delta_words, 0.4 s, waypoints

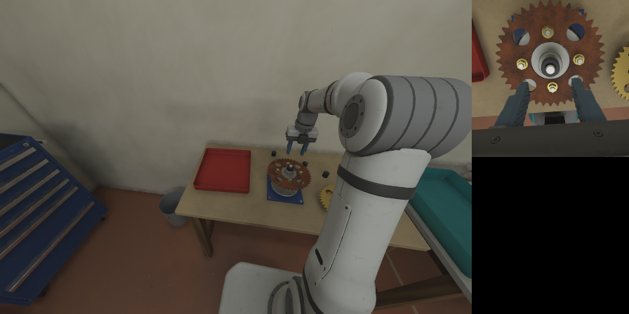R 261 447 527, 0 100 0, 99 0 -14, 48. Base. Head 10 42. Camera 703, 0 67 74, 100 0 0

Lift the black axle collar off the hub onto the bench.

R up 1 near 1 tipaway 0 B519500500 E499500
